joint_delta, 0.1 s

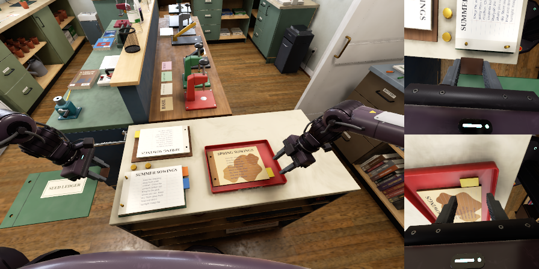R joints 97 58 -121 91 -57 23 23, 478 -277 83, -7 35 -93, -98 -21 0, 54. L joints 113 93 -126 110 -69 12 -151, 376 381 119, 7 -33 -94, -98 -20 0, 39. Torso joints 819. Base. Head 4 50. Camera 132 7 665, 63 5 -77, 7 -100 0

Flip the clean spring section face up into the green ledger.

R500499501501499499502500 L500498500499498499501486 B500502502
